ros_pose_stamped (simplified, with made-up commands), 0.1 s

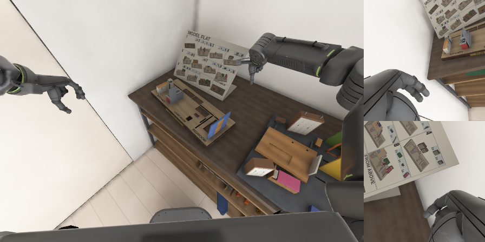R 675 -372 200, -8 -25 -97, 95 -30 0, 40, tips 13 3 105, 13 75 106, 5 37 62, -9 34 56, -18 33 50. L 442 310 293, 0 0 -100, -99 17 0, 48, tips 12 -9 104, 20 -69 106, 5 -70 105, -8 -34 56, -18 -32 50. Base. Camera 128 -4 584, 61 -3 -79, -6 -100 0
right_pose: {position: {x: 0.6752, y: -0.3724, z: 0.2003}, orientation: {x: 0.799, y: 0.587, z: -0.106, w: 0.076}}
right_gripper: {position: 0.0404}
right_thumb: {thumb_x: 0.0127, thumb_y: 0.0028, thumb_z: 0.1047}
right_index: {index_x: 0.0129, index_y: 0.0750, index_z: 0.1057}
right_middle: {middle_x: 0.0051, middle_y: 0.0367, middle_z: 0.0623}
right_ring: {ring_x: -0.0085, ring_y: 0.0337, ring_z: 0.0556}
right_little: {little_x: -0.0179, little_y: 0.0326, little_z: 0.0503}
left_pose: {position: {x: 0.4421, y: 0.3095, z: 0.2933}, orientation: {x: 0.643, y: -0.765, z: 0.000, w: 0.003}}
left_gripper: {position: 0.0477}
left_thumb: {thumb_x: 0.0125, thumb_y: -0.0092, thumb_z: 0.1045}
left_index: {index_x: 0.0202, index_y: -0.0694, index_z: 0.1056}
left_middle: {middle_x: 0.0051, middle_y: -0.0697, middle_z: 0.1051}
left_ring: {ring_x: -0.0081, ring_y: -0.0339, ring_z: 0.0556}
left_little: {little_x: -0.0180, little_y: -0.0323, little_z: 0.0500}
base: {forward: 0.0000, left: 0.0000, turn_left: 0.000}

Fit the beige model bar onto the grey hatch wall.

right_pose: {position: {x: 0.6753, y: -0.3722, z: 0.2004}, orientation: {x: 0.799, y: 0.586, z: -0.106, w: 0.076}}
right_gripper: {position: 0.0403}
right_thumb: {thumb_x: 0.0127, thumb_y: 0.0029, thumb_z: 0.1048}
right_index: {index_x: 0.0129, index_y: 0.0752, index_z: 0.1057}
right_middle: {middle_x: 0.0051, middle_y: 0.0365, middle_z: 0.0628}
right_ring: {ring_x: -0.0086, ring_y: 0.0331, ring_z: 0.0555}
right_little: {little_x: -0.0172, little_y: 0.0327, little_z: 0.0504}
left_pose: {position: {x: 0.4421, y: 0.3095, z: 0.2932}, orientation: {x: 0.643, y: -0.766, z: 0.000, w: 0.003}}
left_gripper: {position: 0.0480}
left_thumb: {thumb_x: 0.0125, thumb_y: -0.0091, thumb_z: 0.1045}
left_index: {index_x: 0.0195, index_y: -0.0691, index_z: 0.1055}
left_middle: {middle_x: 0.0049, middle_y: -0.0695, middle_z: 0.1052}
left_ring: {ring_x: -0.0082, ring_y: -0.0339, ring_z: 0.0557}
left_little: {little_x: -0.0177, little_y: -0.0324, little_z: 0.0493}
base: {forward: 0.0000, left: 0.0000, turn_left: -0.007}
